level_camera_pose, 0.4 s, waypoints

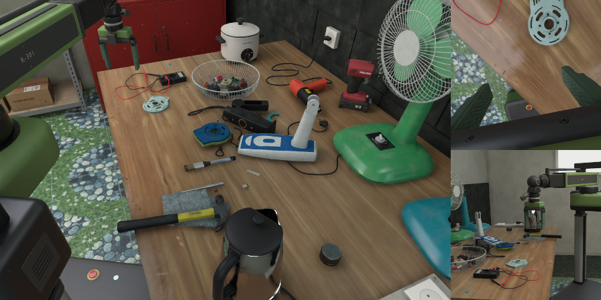R -393 568 1163, 0 100 0, 99 0 -13, 103. Camera 793, 0 65 76, 100 0 0
R402642541500600500599500487103

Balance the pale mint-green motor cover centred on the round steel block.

R426642569500600500598500480103
